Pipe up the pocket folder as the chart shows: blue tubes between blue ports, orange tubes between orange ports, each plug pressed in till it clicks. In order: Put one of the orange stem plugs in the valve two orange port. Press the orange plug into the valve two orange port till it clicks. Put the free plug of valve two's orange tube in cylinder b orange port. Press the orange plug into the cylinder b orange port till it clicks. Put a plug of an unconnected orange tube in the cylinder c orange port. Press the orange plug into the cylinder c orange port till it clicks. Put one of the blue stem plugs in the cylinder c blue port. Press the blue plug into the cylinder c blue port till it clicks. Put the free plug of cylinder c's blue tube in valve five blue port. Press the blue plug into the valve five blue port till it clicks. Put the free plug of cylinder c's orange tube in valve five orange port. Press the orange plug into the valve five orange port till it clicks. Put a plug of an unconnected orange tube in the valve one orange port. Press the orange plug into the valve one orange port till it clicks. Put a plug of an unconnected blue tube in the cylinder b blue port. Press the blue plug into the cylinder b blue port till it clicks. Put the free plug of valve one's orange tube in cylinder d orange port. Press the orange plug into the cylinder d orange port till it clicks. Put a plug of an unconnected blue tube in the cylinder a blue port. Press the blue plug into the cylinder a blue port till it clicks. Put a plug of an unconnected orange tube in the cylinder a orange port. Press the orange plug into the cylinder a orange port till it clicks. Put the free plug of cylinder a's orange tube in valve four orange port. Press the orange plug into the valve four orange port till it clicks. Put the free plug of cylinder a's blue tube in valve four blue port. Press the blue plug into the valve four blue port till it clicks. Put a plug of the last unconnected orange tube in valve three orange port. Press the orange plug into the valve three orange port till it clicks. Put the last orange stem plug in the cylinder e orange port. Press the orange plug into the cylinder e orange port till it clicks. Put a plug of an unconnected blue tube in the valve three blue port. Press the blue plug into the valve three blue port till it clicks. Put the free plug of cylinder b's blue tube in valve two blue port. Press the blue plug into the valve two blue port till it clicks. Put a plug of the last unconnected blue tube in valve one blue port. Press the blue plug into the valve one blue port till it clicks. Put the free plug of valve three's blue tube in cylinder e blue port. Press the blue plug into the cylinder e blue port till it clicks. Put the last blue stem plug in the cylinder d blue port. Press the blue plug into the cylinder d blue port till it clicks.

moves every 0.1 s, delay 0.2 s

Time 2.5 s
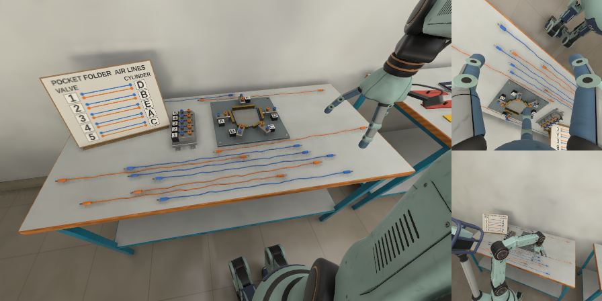C552 R595585340501600500403501474142t500418647i571541647m429541647e551509266 E484552

hold
R500498500
R500492500e500493500
R500485500e501484499
R500479501e501479499
R499474501e500479499
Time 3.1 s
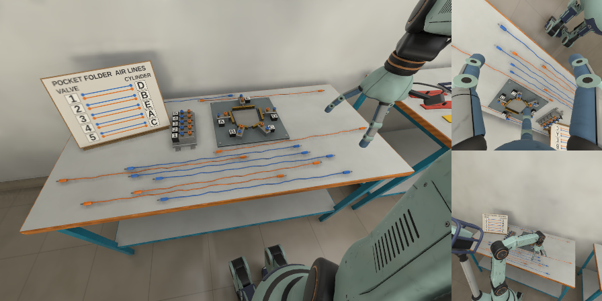C552 R595584341501600500403501474142t500418647i571541647m429541647e551510266 E484552

R500475500e500480499
R500477500e500479499
R500479501e501478500
R500481501e501477500
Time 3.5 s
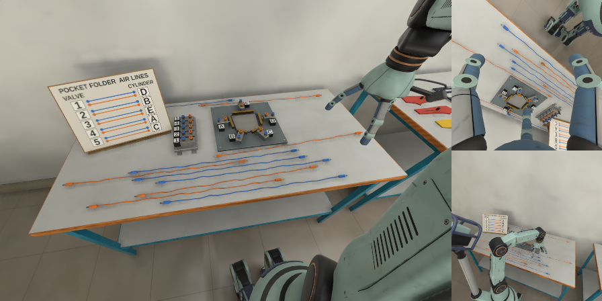C552 R595582341501600500403501474142t500418647i571541647m429541647e551510266 E484552

R500480501501500500500e501476499
R500479500e501476499
R500480500e501476500
R500482500e502476501
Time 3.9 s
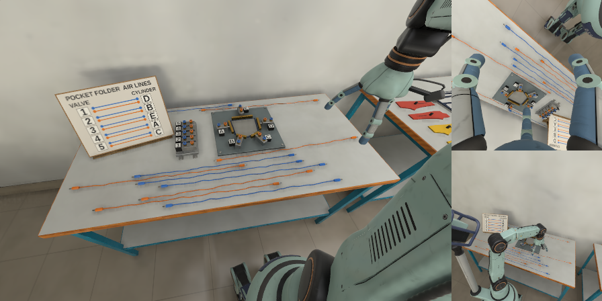C552 R594582342501600501404501474142t500418647i571541647m429541647e551510267 E484552

R500486500499500500500e502476501
R500493499e503482502
hold
R500502498
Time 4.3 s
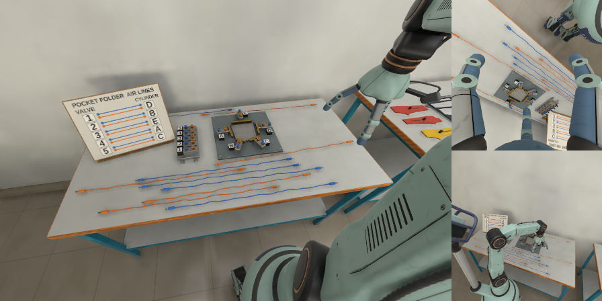C552 R594584343501600501404501474142t500418647i571541647m429541647e551509267 E484552

R501499497500500500500
R501497498
hold
B501499500
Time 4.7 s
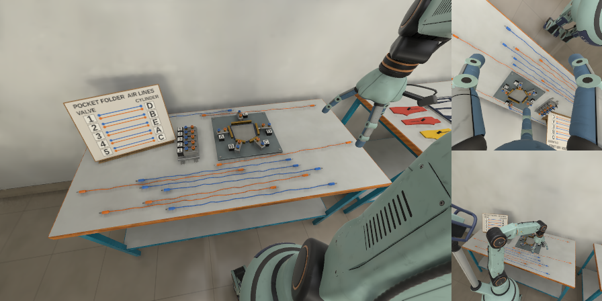C552 R594586343501600500404500474142t500418647i571541647m429541647e552507268 E484552

B503496499
B505492497
B508487496
B512482495
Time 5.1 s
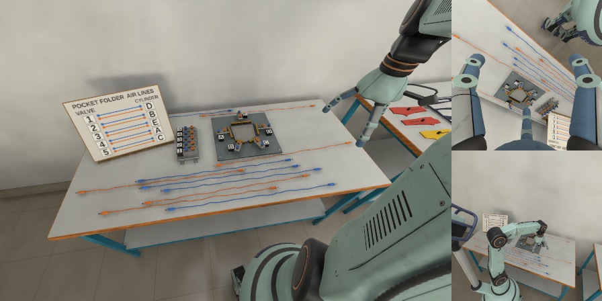C552 R595585342501600500404501474142t500418647i571541647m429541647e552507268 E484552

B514478493
B517474492
B519471491
B520468490
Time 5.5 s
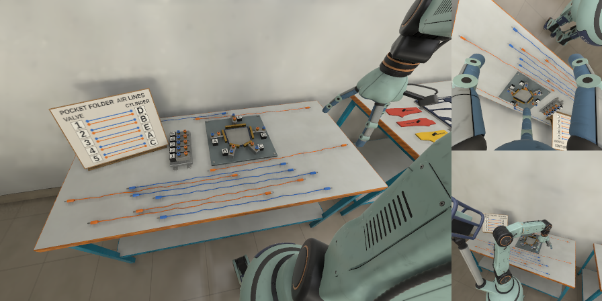C552 R594585342501600500404501474142t500418647i571541647m429541647e551507266 E484552

B521466489
B523464489
B524463489
B523463489
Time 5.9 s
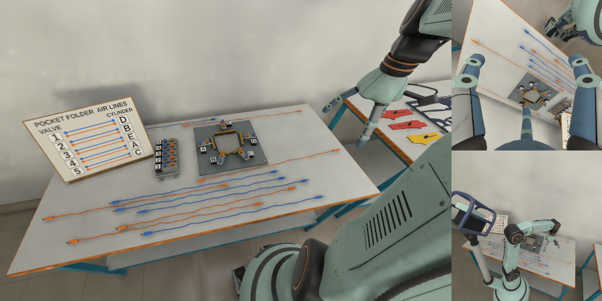C552 R594585342501600500404501474142t500418647i571541647m429541647e550507266 E484552

B523464489
B523465489
B522465489
B521467489
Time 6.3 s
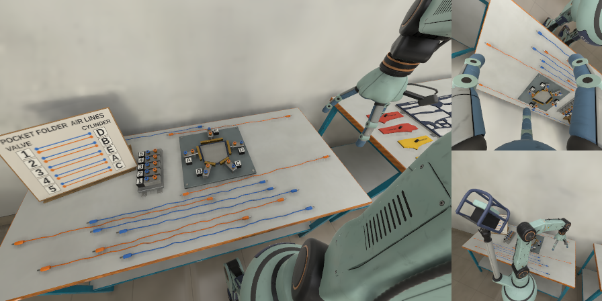C552 R594586342500600500404500474142t500418647i571541647m429541647e550507266 E484552

B519470490
B517473492
B514477494
B512482494
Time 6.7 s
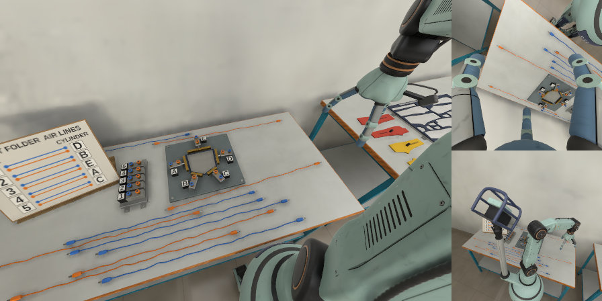C552 R594586342500600500404500474142t500418647i571541647m429541647e550507266 E484552

B509486495
B507490497
B504494499
hold
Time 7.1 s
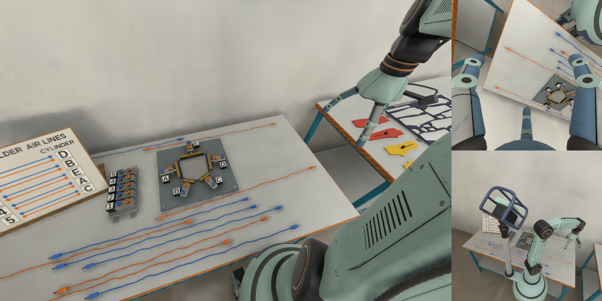C552 R594586342500600500404500474142t500418647i571541647m429541647e551507267 E484552

hold
hold
hold
hold
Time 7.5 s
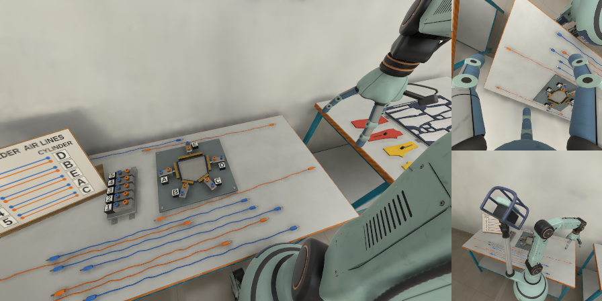C552 R594585342501600500404500474142t500418647i571541647m429541647e552507268 E484552

hold
hold
E501501
E514510
E534524
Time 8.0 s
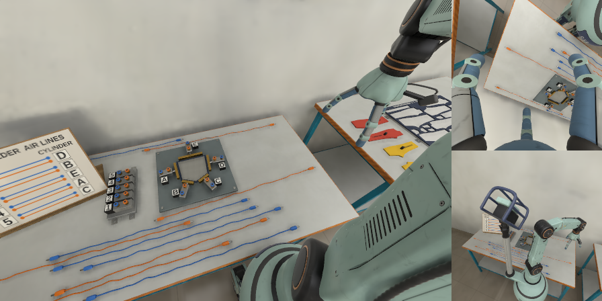C552 R594585342501600500404500474142t500418647i571541647m429541647e552507268 E484552

E547534
E542530
hold
hold
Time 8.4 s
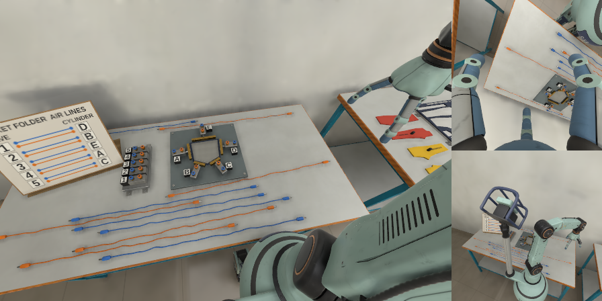C558 R609584329501600500401500487142t500418647i571541647m429541647e556506261 E491557

hold
hold
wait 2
R500500503t500501500i499500500m501500500
R499500516500499499500t500512500i490494500m510494500
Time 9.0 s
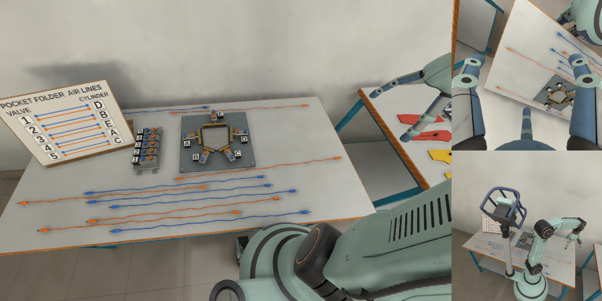C560 R615583323500600500400500494142t500418647i571541647m429541647e558505258 E495560

R498501531501498497500
R498506545502497495500t500511500i491495500m509495500
R497512553502496494500t500507499i491495499m509495499
R497521554503495493500t500506500i491495500m509495500
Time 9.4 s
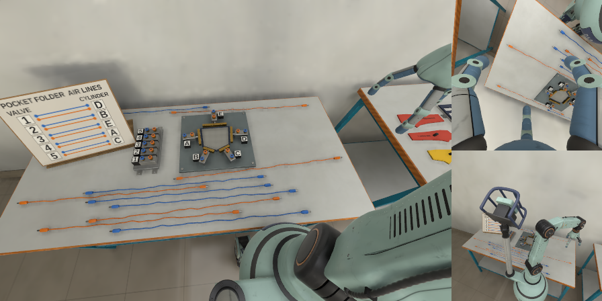C560 R615583330503600500400503492129t500428647i563536647m437536647e560506262 E495560

R497530552504495492500t500505500i491495500m509495500
R497537546504494491500t500506500i490494500m510494500
R497542541505493490500t500507500i490494500m510494500
R497546538505493489500t500508500i490494500m510494500
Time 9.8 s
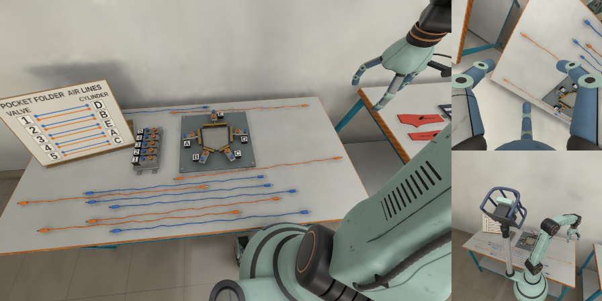C560 R614592353513599504402513486109t500436647i553531647m447531647e565511276 E495560

R497549536505493488500t500508500i490494500m510494500
R497550537505493488500t500508500i490494500m510494500
R497549536505493488500t500508500i490494500m510494500
R498550536505492488500t500508500i489494500m511494500
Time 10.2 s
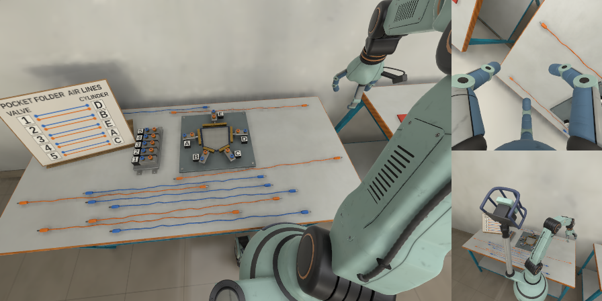C560 R614611371528595511407530477085t500444647i542524647m458524647e566517289 E495560

R498549535505492488500t500511500i489494500m511494500
R498549536505492489500t500512500i495497500m505497500
R497547538505493489500t500512500i495497500m505497500
R497546541505493489500t500512500i497498500m503498500
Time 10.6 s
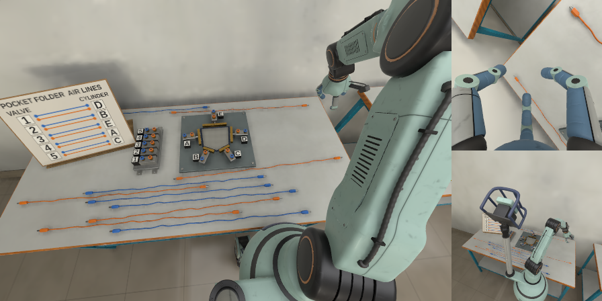C560 R613633387542588520417547469060t500455647i530517647m470517647e566529305 E495560

R498543543505493490500t500504499i493496498m507496498
R498540546504494491500t500514495i480489491m520489491
R498537548504494491500t500505499i494497498m506497498
R500537546503495492500t500514496i487492494m514492494
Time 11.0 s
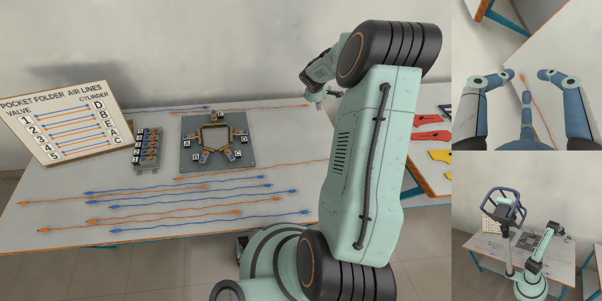C560 R613652405553580530429560464042t500468647i524514647m476514647e565547320 E495560

R503537541503496494500t500497503i511506505m489506505
R506536530503497496500i510506504m490506504
R508532518
R506519508501499499500
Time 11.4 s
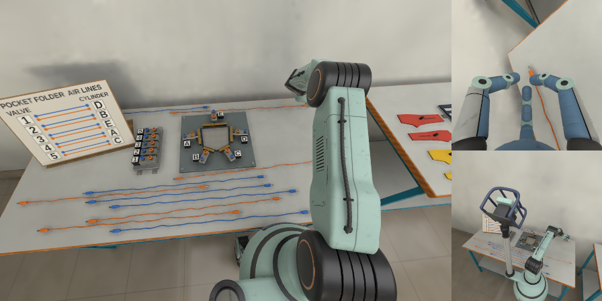C560 R613668424559573536438569462017t500479644i512507642m488507642e564572332 E495560

hold
hold
hold
R502507501
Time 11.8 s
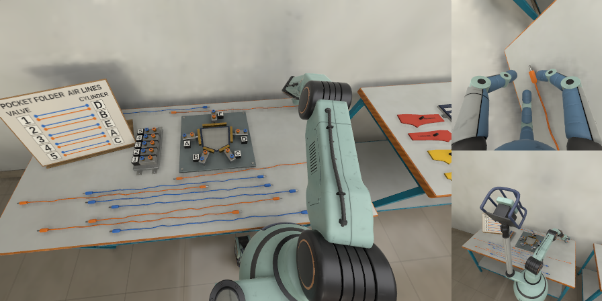C560 R615677429559571538440570462039t500472647i523514646m477514647e565584334 E495560

R504513502500501500500
R506513503500502500500
R508511504500502500500t500507500i495497500m505497500
R506509504t500513500i490494500m510494500
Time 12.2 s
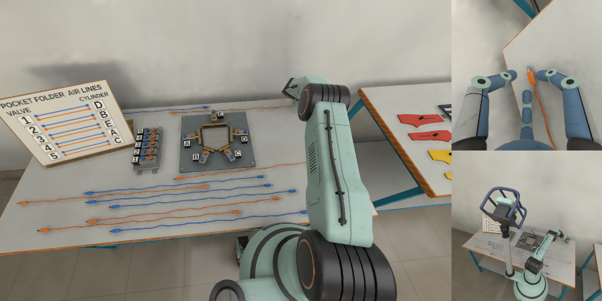C560 R616680429560571538440571462039t500472647i524514647m477514647e565587335 E495560

R504507503t500513500i490494500m510494500
R502505501t500506499i490495500m510495500
R501504500t500505499i495498500m505498500
Rt500502500i499501500m501501500
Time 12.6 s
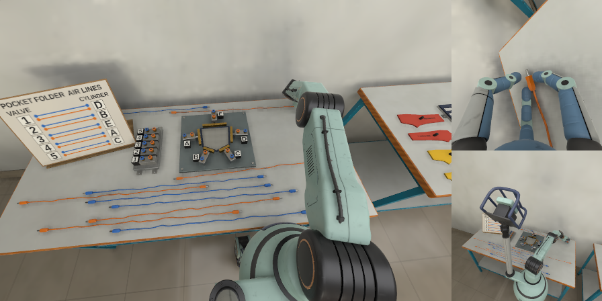C560 R618684431560571536439570463020t500483647i516509647m484509647e567594335 E495560

R500503500t500505498i494499497m506499497
Rt500505498i493498496m507498496
Rt500505498i492498497m508498497
hold
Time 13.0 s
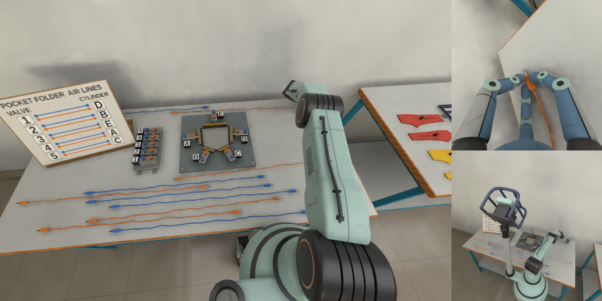C560 R619684431560571537439571463012t500487646i514505646m486505646e567595335 E495560

hold
hold
R501497500
R501492500i492499497
R500487500t500502499
